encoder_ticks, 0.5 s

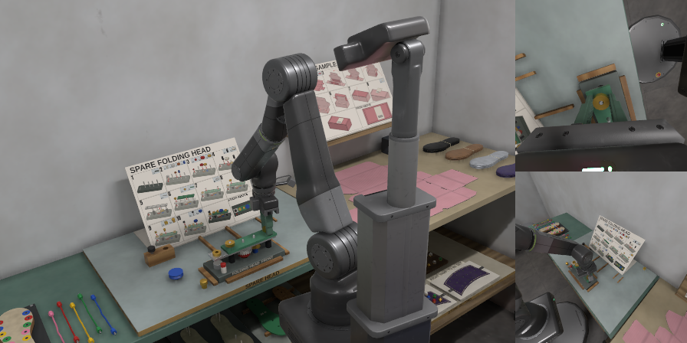R joints -16 27 109 0 43 109, 429 40 907, 0 0 -100, -100 5 0, 29. Torso joints 440. Base. Camera -876 551 1699, 86 -33 -39, -38 -92 -7
1862,2358,3291,2045,2542,3293,29,440,0,0,2048

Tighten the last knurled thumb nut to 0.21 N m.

1862,2360,3289,2045,2543,3436,0,440,0,0,2048
